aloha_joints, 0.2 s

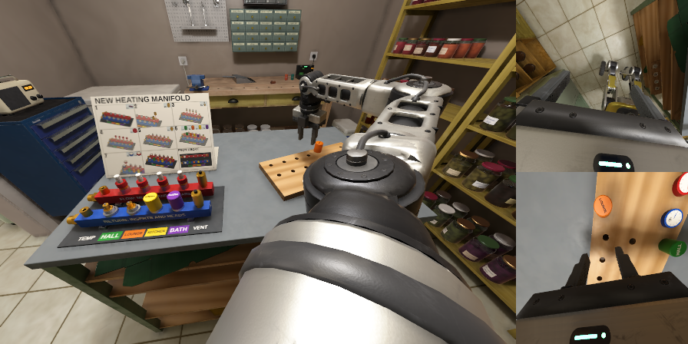R joints 75 109 -79 77 -95 86 77, 200 -713 107, -6 -17 -98, -95 30 0, 47. L joints -7 128 38 115 136 -95 43, 305 264 318, 0 0 -100, 0 -100 0, 110. Torso joints 383. Base. Head -62 38. Camera 80 -76 428, 37 -69 -62, -88 -47 0
[-0.114, 2.232, 0.663, 2.016, 2.379, -1.662, 0.753, 1.00, 1.303, 1.898, -1.373, 1.341, -1.652, 1.496, 1.338, 0.43, 0.383, 0.000, 0.000, 0.000, -1.081, 0.669]

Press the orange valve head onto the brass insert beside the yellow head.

[-0.115, 2.233, 0.663, 2.015, 2.379, -1.662, 0.753, 1.00, 1.279, 1.829, -1.368, 1.079, -1.640, 1.505, 1.406, 0.43, 0.383, 0.000, 0.000, 0.000, -1.081, 0.669]
